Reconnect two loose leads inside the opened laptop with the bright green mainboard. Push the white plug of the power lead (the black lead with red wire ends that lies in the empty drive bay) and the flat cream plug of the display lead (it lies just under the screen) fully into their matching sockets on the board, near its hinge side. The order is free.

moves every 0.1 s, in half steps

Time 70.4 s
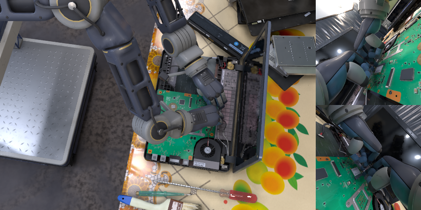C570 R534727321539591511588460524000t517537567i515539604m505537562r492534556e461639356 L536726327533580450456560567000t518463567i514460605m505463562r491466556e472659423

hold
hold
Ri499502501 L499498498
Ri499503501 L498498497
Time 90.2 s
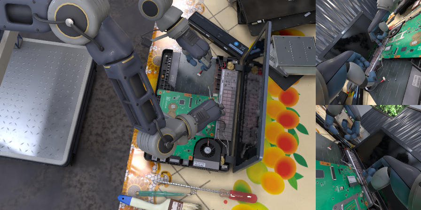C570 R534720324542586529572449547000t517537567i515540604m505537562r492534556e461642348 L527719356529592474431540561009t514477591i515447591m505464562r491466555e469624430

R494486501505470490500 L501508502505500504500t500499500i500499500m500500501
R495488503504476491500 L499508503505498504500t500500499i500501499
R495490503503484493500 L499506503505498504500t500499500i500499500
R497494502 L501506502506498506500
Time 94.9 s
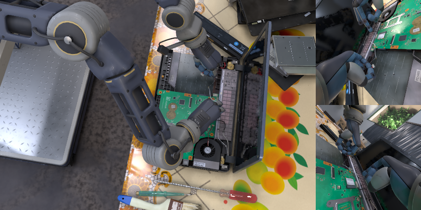C570 R534718325541583538561444556000t517537567i515540604m505537562r492534556e460646341 L531727356504600497421505562000t515468590i516456592m505463556r491465549e467621408

R499500503508486493500 L510496473493476485500
R502498503510482489500 L513494471492472484500
R502500503510480489500 L515496470491472482500
R501500506511480491500 L517498471492474484500
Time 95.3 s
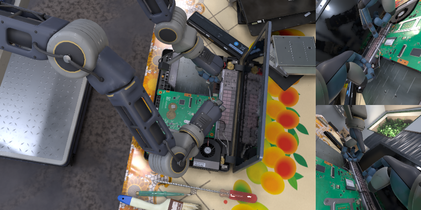C570 R534718326541577548550437559000t517537567i515540604m505537562r492534556e458654335 L535726349516598493412518545000t515468590i516456592m505463556r491465549e463622395

R500498507509484492500 L518498473492474484500t500496498i500505498e483522445
R499498503506490494500 L516500472493476485500
R498498501 L509500476495484491500t500494497i501506496m500499499r500499499
L503500477497492495500
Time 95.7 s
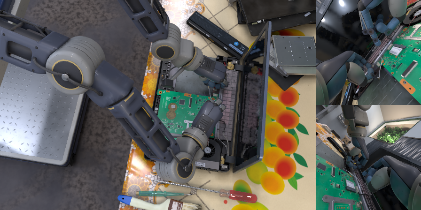C570 R534719327539573555543432560000t517537567i515540604m505537562r492534556e456660330 L539727344527596492408528529000t514468590i516456592m505463556r491465549e460626385

R498496501502500499500 L500500481t501492496i501507495m500499498r500499498
L497502483
L496500489
L496500498
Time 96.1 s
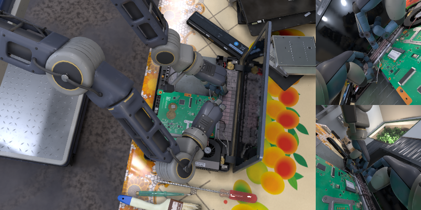C570 R534718327539573556543432559000t517537567i515540604m505537562r492534556e456660330 L539727342528596492408529527000t514468590i520458592m505462554r491464547e459627383

hold
Lt503493498m500500499
hold
hold
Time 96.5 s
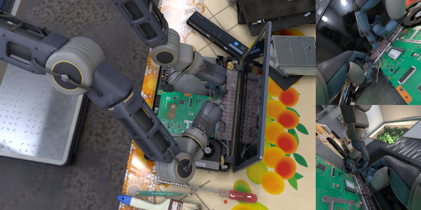C570 R534718327539573556543432559000t517537567i515540604m505537562r492534556e456660330 L539727343528596492408529527000t514467589i521458592m506462553r491464547e459627383

hold
Li497507495
R498498501497498502500 L497498495499500498500
R499498503493494504500 L497498495499498494500
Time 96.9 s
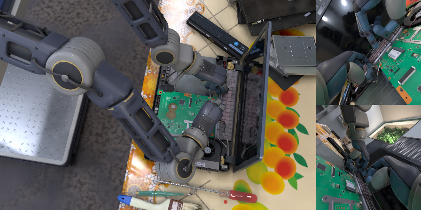C570 R534718327539574555543432560000t517537567i515540604m505537562r492534556e456660330 L539727342528595492408530527000t514467590i517457593m506462553r491464547e459628383

R501498506488490507500 L495498496497494488500
R501498509480486510500 L495498499496490481500
R502498511478484511500 L493498500496488477500
R501498509485488509500 L492500498494488475500
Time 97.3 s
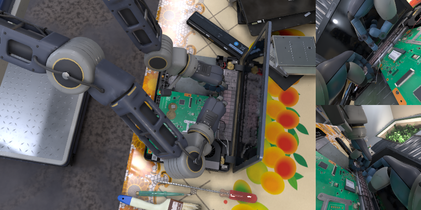C570 R535719329529582549540443572000t517537567i515540604m505537562r492534556e456660330 L539727342541591491411542520000t514467590i516457593m506462553r491464547e458629380

R500498504491492505500 L493498497497490479500
R499496503 L496498498497492483500
R497498499498500501500 L496500498498494489500
hold
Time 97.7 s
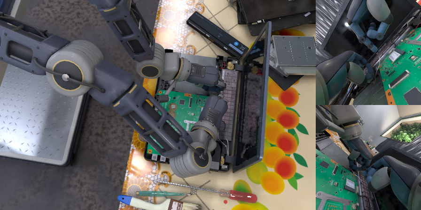C570 R535719329525585547539447575000t517537567i515540604m505537562r492534556e455661329 L539727342552585492416553513000t514467590i516457593m506462553r491464547e457633377

R498496501
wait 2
L497498499
hold
L496498498t504494498i502508493
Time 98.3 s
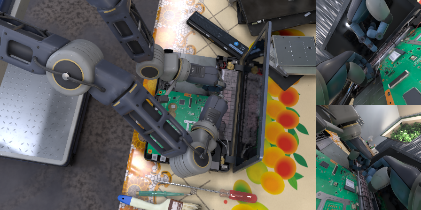C570 R535719329525585547540447575000t517537567i515540604m505537562r492534556e455661330 L539727342553585493416553512000t515467590i516457593m506462553r491464547e457633377

L497500495
L496500493
L495500491
hold
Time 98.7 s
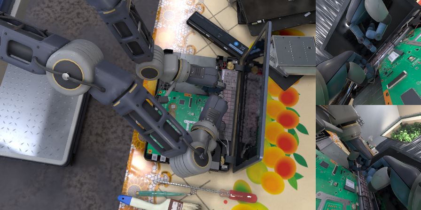C570 R535719329525585547540447575000t517537567i515540604m505537562r492534556e455661330 L539727342553585493416553512000t516467590i516457593m506462553r491464547e456633377

L494500494
L494498494
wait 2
Lt501495498
hold
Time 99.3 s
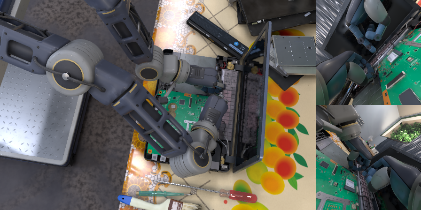C570 R535719329525585547540447575000t517537567i515540604m505537562r492534556e455661330 L539727341553585493416553512000t516467590i516457593m506462553r491464547e456633376

L496500493
L497500490
L496500489
L495498487
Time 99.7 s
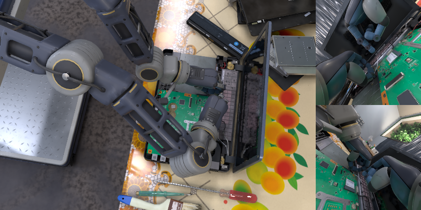C570 R535719329525585547540447575000t517537567i515540604m505537562r492534556e455661330 L539727341553585493416553512000t516467590i516457593m506462553r491464547e456634376

hold
hold
L494500494
L495500496
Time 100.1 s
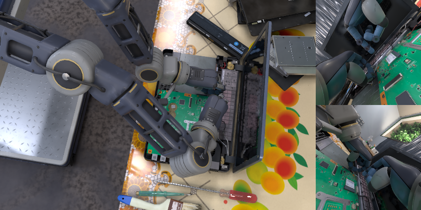C570 R535719329525585547540447575000t517537567i515540604m505537562r492534556e455661330 L539727341553585493416553512000t516467590i516457593m506462553r491464547e456634376

L496500498
L496500498
L496500498
hold
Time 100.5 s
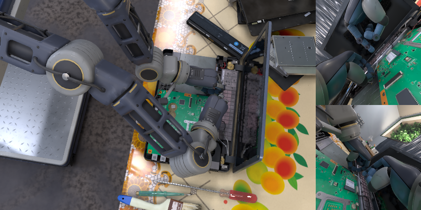C570 R535719329525585547540447575000t517537567i515540604m505537562r492534556e455661330 L539728341553585493416553512000t516467590i516457593m506462553r491464547e456634376

hold
R498500504503502498500 L495500496t501496499i502509492
R497502507507504496500
R497504511510506494500 L495500496
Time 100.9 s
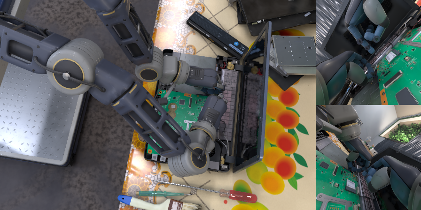C570 R535719330527583549540444573000t517537567i515540604m505537562r492534556e456661330 L539728341553585493416553512000t516467590i516457592m506462553r491464547e456634376

R498506513514508492500 L495502496
R498508515515508491500
R497508514515508491500 Lt500495498i501506496
R497504511512508493500 L495500496
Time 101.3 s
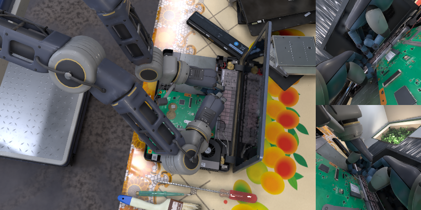C570 R535721333535575556540434563000t517537567i515540604m505537562r492534556e456662332 L538728341553585493416553512000t516467590i517457593m506462553r491464547e456634376

R498504508509506495500 Lt500493497i501507495
hold
R497498502 L496500493t499497499i498505497m500500501r500500501
hold
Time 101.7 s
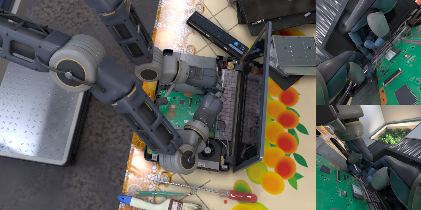C570 R535722334538573557540432561000t517537567i515540604m505537562r492534556e456662332 L538729341553585493416553512000t515466590i518456593m506462553r491464548e456635376

Lm500501503r500501502
Lt501496498i501506495
hold
R498500501 Lt502494497i502507494m500499499
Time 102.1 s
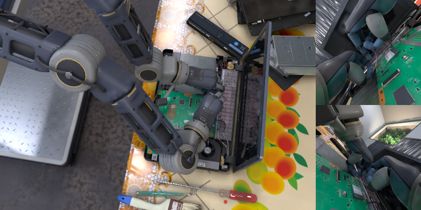C570 R535722334538573557540432561000t517537567i515540604m505537562r492534556e456662332 L538729341553585493416553512000t514466589i517456593m506463556r491465549e456635376

R499502505 Li501508494r500499499
R502506511
R502510515 L495500491t500497499i498505496
R502512515 L498500492
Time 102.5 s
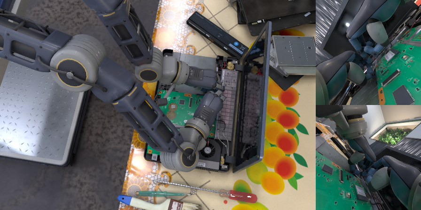C570 R536724336538573557540432561000t517537567i515540604m505537562r492534556e456663333 L538729341553585493416553512000t514466589i516456593m506462554r491464548e456635376

R503510512 Lt502496499i501507496m500501501
R501508509 Lt502495498i502507495
R498506504 Lt502494498i502508495m500500499
R499506505 Lt501496499i499506496
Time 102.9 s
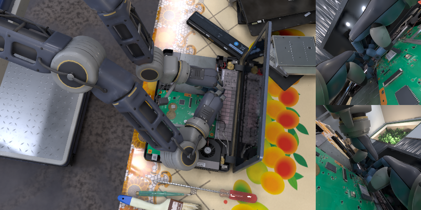C570 R536725336538573557540431561000t517537567i515540604m505536562r492534556e456665333 L539729342553585493416553512000t515466589i520457592m506463555r491464548e456635376

Lt500497500i497504497m500499500
R500506507 Lm500500502r500501501
Ri499503501m500500501 Lt502496499i500506496
hold
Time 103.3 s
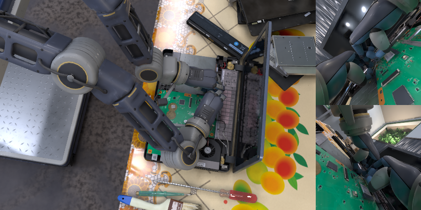C570 R536726337538573557540432561000t517537567i514540604m505537563r492534556e456666333 L538729341553585493416553512000t513467590i516456593m506463556r491465549e456635376

hold
hold
hold
hold
R500502504i500502501
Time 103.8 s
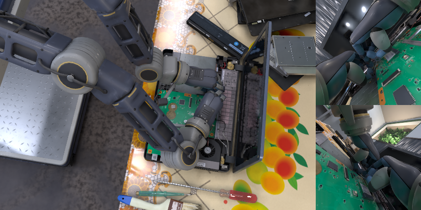C570 R536726337538573557540432561000t517537567i514541605m505536563r492534556e456666333 L538729341553585493416553512000t514467590i517456593m506463556r491465549e456635376

R499504505
R499504505i500501500m500501500
R499504505i500498499
R499506505i500498499
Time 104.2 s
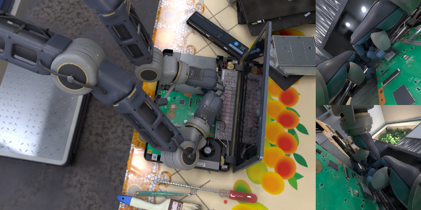C570 R536726337538573557540431561000t517537567i514540604m505537562r492534556e455667333 L538729341553585493416553512000t514467590i517456593m506463556r491465549e456635376

Ri500501500
L498498492500502500500t501494497i500507495m500500499
Lt502493497i501508495m500500498r500499499
Ri499502501m499500500
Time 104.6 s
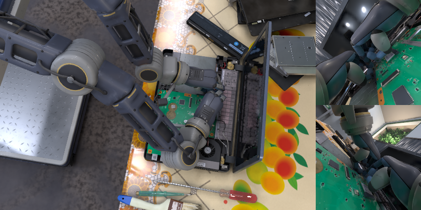C570 R536727337538573557540431561000t517537567i515541604m505537563r492534556e455667333 L538729341553585492416553512000t513467590i516456593m506463555r491465549e456635376

Ri500497499
Ri501496498
R499504505i500498499 Lt503492496i502508494m500500499r500500499
Rm500499500 L498498497
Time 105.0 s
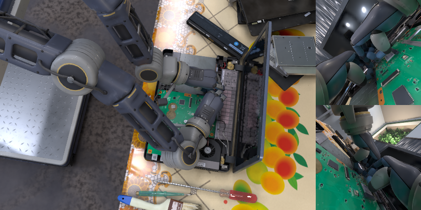C570 R537727337538573557540431561000t517537567i515540604m505537562r492534556e455667333 L538729341553585492416553512000t513467590i516456593m506463554r491464548e456635376

Ri501494498 Lt502495498i501504496m500500501r500500501
R499506505i500497499 L499498498t502501500i500497498m500500503r500501504
Ri501492497 Lt501505501i499493499m500501507
Ri501494497m501500500 L500496500t501506501i499492499m500500505r500501505
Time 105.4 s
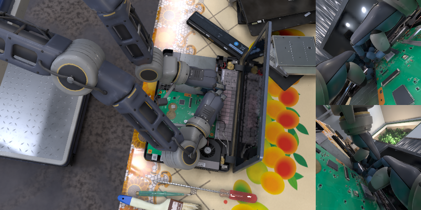C570 R537727337538573557540431560000t517537567i515539604m505536562r492534556e455667333 L539729341553585492416553512000t513469590i515452591m506463558r491465551e456635376

Ri501493497m501501500 Lt501506501i499493500r500501504
R498508504i501493496 L497498499t502505500i500495500m500500502r500501504
Ri501493497 Li500497500
Ri501493497 Lt501501500m500500502
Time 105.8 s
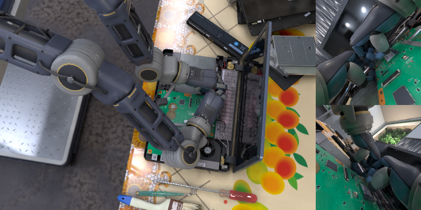C570 R537726337538573557540431561000t517537567i515538603m506537562r492534556e455668333 L538729341552585492416553513008t515475590i515446591m506463561r491466556e456635376

Ri502491496 Lt500499500
Li500501500
Ri502490495m499500500 L498498501
Li500502500
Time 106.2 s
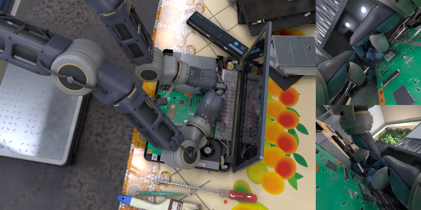C570 R537726337538573557540431560000t517537567i515537603m505536562r492534556e455668333 L538729341552585492416553513007t515474591i515446591m506463562r491466556e456635376

Rm499500501 Li500502500
Ri502490495 Li500502500
Li500502500
Rm500501501
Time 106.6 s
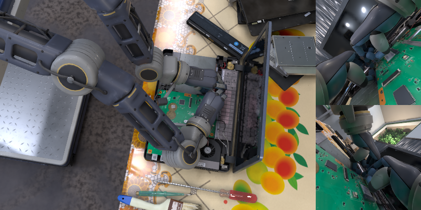C570 R537726338538573557540431560000t517537567i515537603m505536562r492534556e455668333 L538729341552585492416553513005t515473591i515448592m506463562r491466556e456635376

hold
Li500501500
L498494501
L498490504
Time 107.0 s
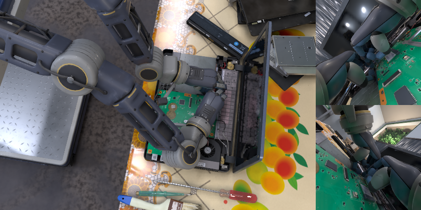C570 R537726338538572557540431560000t517537567i515537603m505537563r492534556e455668333 L538728341552585492416553513005t515473591i515448592m506463562r491466556e456635376

L495486508
Rm501501500 L494482513500504500500
L494480525501512502500
Rm500500499 L494482529500518504500
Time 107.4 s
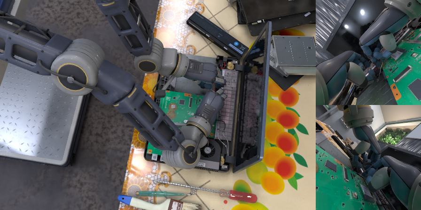C570 R537726338538573557540431561000t517537567i515536603m506537563r492534556e455668333 L537725345551585489417552518005t515473590i515449592m506463562r491466556e457630379

L491488528501520506500i500499500
L492492521500518504500
Rm500499500 L497494511
hold
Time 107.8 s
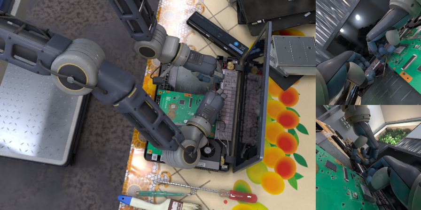C570 R537726338538573557540431561000t517537567i515536603m505537562r492534556e455668333 L536724348548587485417550526005t515473591i515448592m506463562r491466556e460626385

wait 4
L499498503
hold
hold
hold
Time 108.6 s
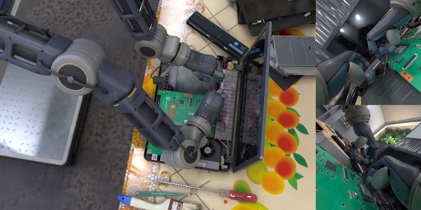C570 R537726338538573557540431561000t517537567i515536603m505536562r492534556e455667333 L537724348548587485417550526005t515473590i515448592m506463562r491466556e460626385

R494508501
R494506501
R496504500
R496502500
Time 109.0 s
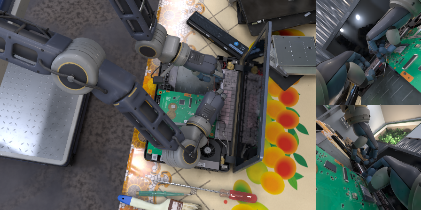C570 R537726338538573557540431561000t517537567i515535603m505536562r492534556e456667333 L537724348548587485417550526005t515473590i515448592m506463562r491466556e460626385

R496502500
R498502501
R499502503
R499504503
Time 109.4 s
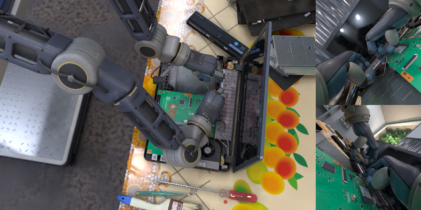C570 R537726338538573557540432561000t517537567i516533602m505536562r492534556e456667333 L537724348548587485417550526005t515473590i515448592m506463562r491466556e460626385

R498506501500500500500i501494497
R497510499
hold
R496512500i501495497
R496514500
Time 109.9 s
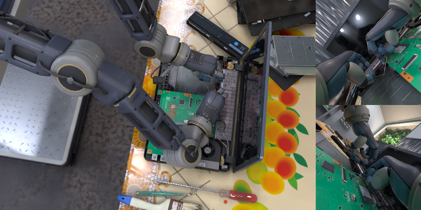C570 R538726338538572558540431561000t517537567i516533602m505536562r492534556e455668333 L537724348548587485417550526005t515473590i515448592m506463562r491466556e460626385

R496516500i501496497
Ri501497498
hold
hold
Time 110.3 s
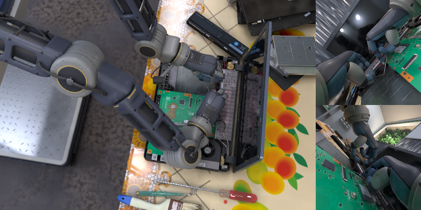C570 R538726337538572557540431560000t517537567i517536603m505536562r492534556e455669332 L537724348547587485417550526005t515473590i515448592m506463562r491466556e460626385

hold
hold
R491514505i499493497
R491512505
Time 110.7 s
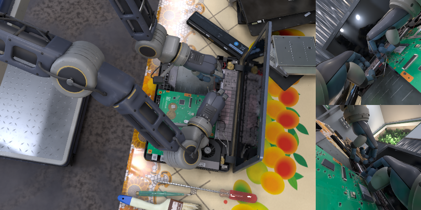C570 R538726338538572558540431560000t517537567i516536603m505536562r492534556e455669332 L537724348548587485417550526005t515473590i515448592m506463562r491466556e460626385

R495508503i501491495
R496504500i502493496
R495502499i502494497
R495500499
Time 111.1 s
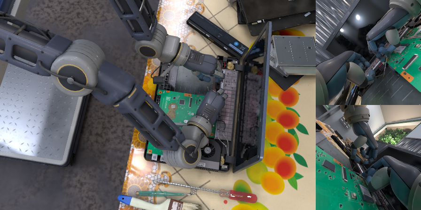C570 R538726338538573557540431561000t517537567i515535602m505536562r492534556e455668332 L537724348548587485417550526005t515473590i515448592m506463562r491466556e460626385

R495496499497502502500
R496494500495506503500
R497492502491514508500i501496498e522458540
R499492505487522513500i499502501
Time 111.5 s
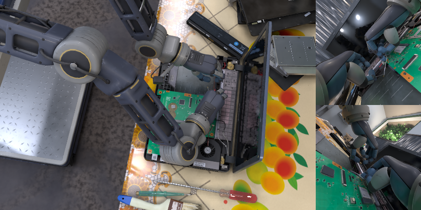C570 R537725338539577551547436561000t517537568i516531600m505536562r492534556e458662337 L537724348548587485417550526005t515473590i515448592m506463562r491466556e460626385

R500492507483526515500i499506503
R500492507481526516500i499507503
R499492505485522514500i499506502
R498494504487518510500i499504502e503458533
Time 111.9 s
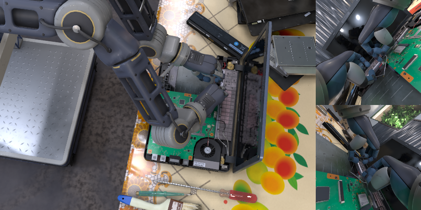C570 R537725338538586535564449557000t517537567i515538604m505536562r492534556e461649350 L537724348547587485417550526005t515473590i515448592m506463562r491466556e460626385

R497498502492510507500
hold
hold
hold
L502496508
